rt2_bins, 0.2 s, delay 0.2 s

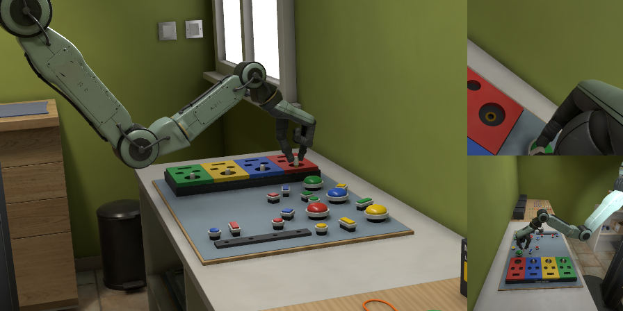R 675 300 102, 1 0 -100, 94 33 1, 2, tips 19 39 148, 22 67 151, 8 54 76, -14 52 67. Base. Camera 678 -1611 572, -9 97 -24, 100 8 -5

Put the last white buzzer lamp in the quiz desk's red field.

0 128 153 125 128 128 128 255 128 128 128 128 128 128 128 128 128 128 128 128 128 128 128
